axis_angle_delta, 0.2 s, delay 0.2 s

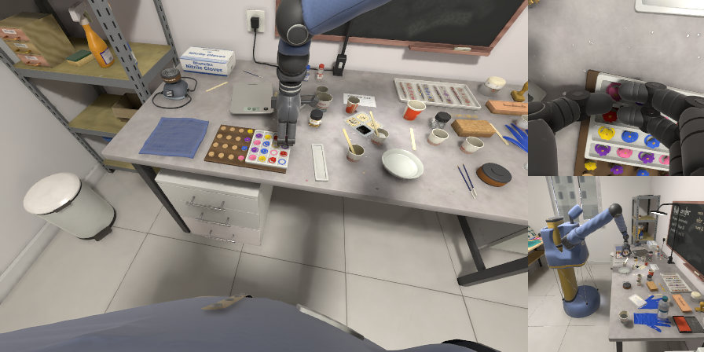R 674 49 20, 1 0 -100, -99 -15 -1, 5, tips 0 -15 158, 15 12 160, -15 12 160. Base. Head 11 53. Camera 129 12 528, 59 12 -80, 19 -98 0

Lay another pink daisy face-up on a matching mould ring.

position: 0.0 0.0 0.0; gripper: 0.7; thumb: 0.0 -0.2 0.0; index: 0.0 0.2 0.0; middle: 0.0 0.2 0.0
base: 0.0 0.0 0.0
